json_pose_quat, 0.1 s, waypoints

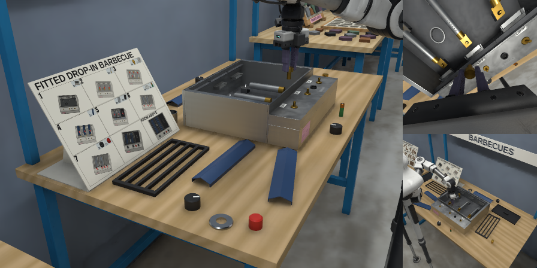R 535 -130 191, -1 0 -100, -47 -88 0, 23. Base. Camera 149 1122 543, 46 -79 -42, -87 -49 -2
{"arm": {"position": [0.535, -0.130, 0.191], "rotation": [0.001, 0.971, -0.241, -0.003], "gripper": 0.023}, "base": [0.000, 0.000, 0.000]}

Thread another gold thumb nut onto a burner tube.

{"arm": {"position": [0.560, -0.134, 0.192], "rotation": [0.001, 0.992, -0.129, 0.000], "gripper": 0.000}, "base": [0.000, -0.001, 0.000]}
